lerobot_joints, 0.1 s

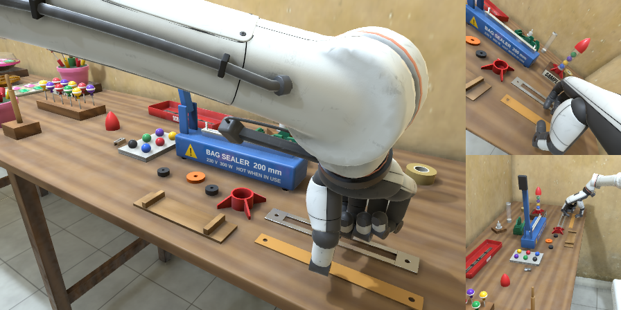R joints 66 29 77 18 73 -99, 439 -545 27, 0 0 -100, 100 -4 0, 18, tips 24 39 154, 24 95 157, 9 62 105, -14 57 94, -30 55 85. Torso joints 262. Base. Camera 59 -600 344, 79 45 -42, 49 -87 0
{"j1.pos": 66.4, "j2.pos": 28.9, "j3.pos": 77.0, "j4.pos": 17.7, "j5.pos": 72.6, "j6.pos": -99.0, "grip.pos": 13, "thumb_x.pos": 24.1, "thumb_y.pos": 39.2, "thumb_z.pos": 154.4, "index_x.pos": 24.4, "index_y.pos": 94.7, "index_z.pos": 156.8, "middle_x.pos": 9.0, "middle_y.pos": 62.0, "middle_z.pos": 105.3, "ring_x.pos": -13.8, "ring_y.pos": 57.2, "ring_z.pos": 94.0, "little_x.pos": -30.3, "little_y.pos": 55.5, "little_z.pos": 85.0, "t1.pos": 262.0, "forward.pos": 0.0, "left.pos": 0.0, "turn_left.pos": 0.0}

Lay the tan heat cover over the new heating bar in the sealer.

{"j1.pos": 66.3, "j2.pos": 29.2, "j3.pos": 78.6, "j4.pos": 19.0, "j5.pos": 70.4, "j6.pos": -99.1, "grip.pos": 14, "thumb_x.pos": 24.7, "thumb_y.pos": 38.4, "thumb_z.pos": 155.1, "index_x.pos": 24.3, "index_y.pos": 94.9, "index_z.pos": 156.9, "middle_x.pos": 9.0, "middle_y.pos": 62.1, "middle_z.pos": 106.0, "ring_x.pos": -14.6, "ring_y.pos": 57.0, "ring_z.pos": 93.6, "little_x.pos": -29.4, "little_y.pos": 55.0, "little_z.pos": 84.8, "t1.pos": 262.0, "forward.pos": 0.0, "left.pos": -0.1, "turn_left.pos": 0.0}
